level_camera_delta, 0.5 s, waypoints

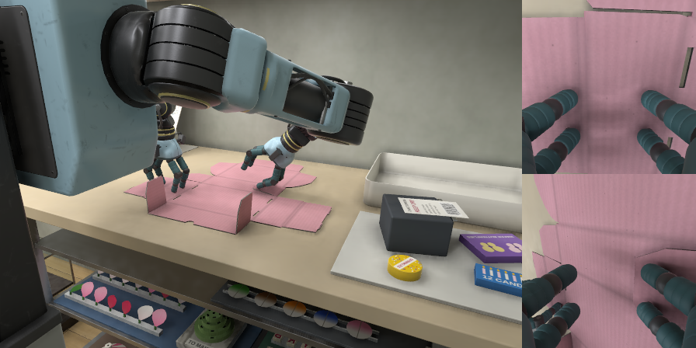R -11 326 944, -64 71 29, 65 70 -30, 50, tips 19 -33 131, 19 33 131, -19 32 131, -19 -34 131. L -259 356 935, 0 100 0, 92 0 -39, 50, tips 18 33 131, 19 -33 131, -19 -33 131, -19 33 131. Base. Camera 1223, 0 33 95, 100 -1 0

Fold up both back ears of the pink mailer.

R505442475489500477499t500500500i500500500m500501500r500500500 L500494501500500499500t501499500i500500500m500503500r500500501 B500500500
